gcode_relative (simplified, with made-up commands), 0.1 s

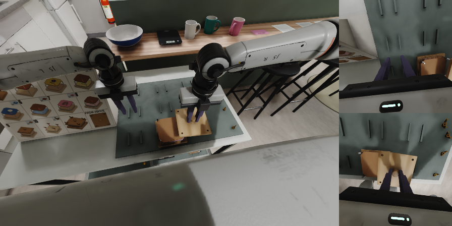R 352 -151 114, -1 0 -100, -7 -100 0, 23. L 453 113 102, 0 0 -100, 0 -100 0, 38. Base. Head -10 57. Camera 139 -13 527, 53 -10 -84, -18 -98 0

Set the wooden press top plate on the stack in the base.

T1 G91 G1 X-0.1 Y21.7 Z-0.2 A0.0 B-0.2 C1.1 S17.4
